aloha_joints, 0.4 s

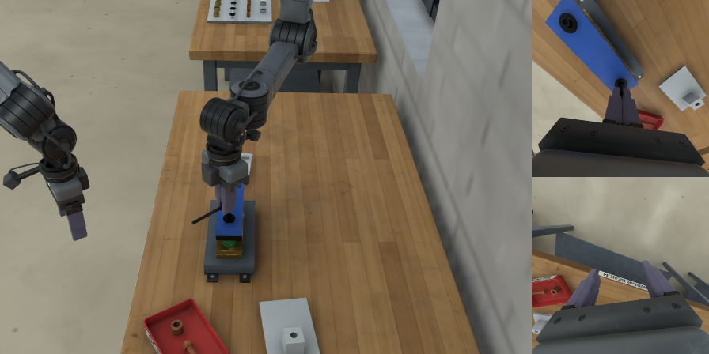R joints 51 51 -93 97 -57 -27 15, 361 -279 145, 0 0 -100, -92 -40 0, 75. L joints 1 -1 -28 92 -17 -94 -13, 379 36 169, 1 1 -100, 85 53 1, 5. Torso joints 731. Base. Camera 1295 -42 963, -78 14 -62, 15 99 2
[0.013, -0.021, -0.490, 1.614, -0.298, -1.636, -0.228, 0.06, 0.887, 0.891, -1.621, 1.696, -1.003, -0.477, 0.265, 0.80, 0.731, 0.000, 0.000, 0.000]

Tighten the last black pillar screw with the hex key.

[0.015, -0.019, -0.493, 1.605, -0.297, -1.626, -0.225, 0.01, 0.887, 0.891, -1.621, 1.696, -1.003, -0.477, 0.265, 0.80, 0.731, 0.000, 0.000, 0.000]
